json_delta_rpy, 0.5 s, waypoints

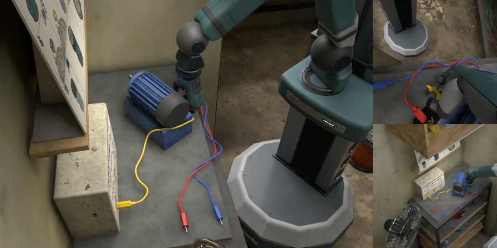R 473 -199 39, 19 -62 -76, -9 76 -64, 0, tips 19 36 107, 18 58 110, 6 45 63. Base. Camera 948 384 781, -44 -50 -74, -75 66 0

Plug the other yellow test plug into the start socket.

{"arm": {"position": {"x": 5.8, "y": 3.0, "z": 4.6}, "rotation": {"roll": -0.5, "pitch": -1.4, "yaw": 1.5}, "grip": 0.01, "thumb": {"thumb_x": 2.6, "thumb_y": 27.3, "thumb_z": -21.3}, "index": {"index_x": 7.0, "index_y": -29.9, "index_z": -24.9}, "middle": {"middle_x": 0.0, "middle_y": 0.0, "middle_z": 0.1}}}
